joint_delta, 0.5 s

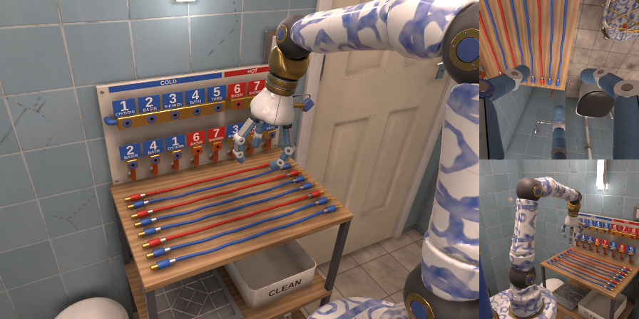R joints 8 7 8 102 11 66 -155, 478 39 257, 10 18 -98, -87 49 0, 69, tips 0 -49 147, 34 20 147, -34 20 147. Torso joints 462. Base. Camera -65 436 675, 70 -46 -54, -52 -85 4

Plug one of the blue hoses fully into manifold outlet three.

R479702612379497447330476t500511499i491495499m509495499
